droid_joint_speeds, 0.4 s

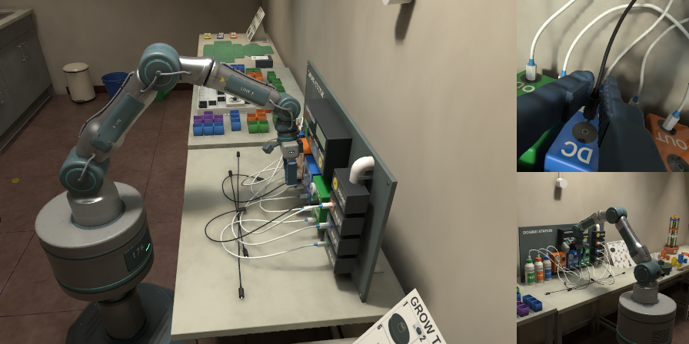R joints -25 35 82 -12 59 8, 630 231 138, 15 -13 -98, -38 91 -17, 11. Torso joints 85. Base. Camera 821 -759 849, -24 79 -56, 96 30 1

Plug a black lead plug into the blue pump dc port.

[0.00, 0.00, 0.01, -0.01, -0.01, 0.01, 1.00, 0.000, 0.000, 0.000, 0.000]
